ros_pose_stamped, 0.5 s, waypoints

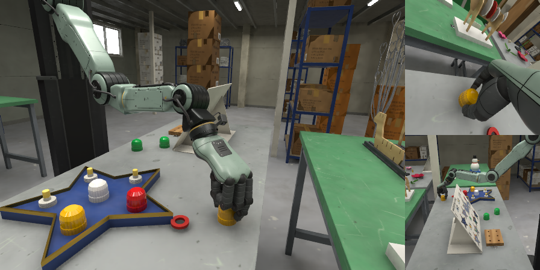R 780 252 33, 0 0 -100, 99 14 0, 24, tips 20 26 149, 20 86 150, 8 52 90, -14 48 79. Base. Camera 1118 -29 330, -82 50 -28, 52 86 3
pose: {position: {x: 0.7802, y: 0.2524, z: 0.0333}, orientation: {x: 0.657, y: 0.754, z: -0.001, w: 0.000}}
gripper: {position: 0.0244}
thumb: {thumb_x: 0.0196, thumb_y: 0.0255, thumb_z: 0.1490}
index: {index_x: 0.0200, index_y: 0.0858, index_z: 0.1500}
middle: {middle_x: 0.0079, middle_y: 0.0522, middle_z: 0.0900}
ring: {ring_x: -0.0136, ring_y: 0.0483, ring_z: 0.0795}
base: {forward: 0.0000, left: 0.0000, turn_left: 0.000}

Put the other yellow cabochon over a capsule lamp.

pose: {position: {x: 0.7800, y: 0.2522, z: 0.0557}, orientation: {x: 0.654, y: 0.757, z: -0.001, w: 0.000}}
gripper: {position: 0.0069}
thumb: {thumb_x: 0.0196, thumb_y: 0.0381, thumb_z: 0.1470}
index: {index_x: 0.0209, index_y: 0.0742, index_z: 0.1482}
middle: {middle_x: 0.0079, middle_y: 0.0512, middle_z: 0.0860}
ring: {ring_x: -0.0136, ring_y: 0.0483, ring_z: 0.0759}
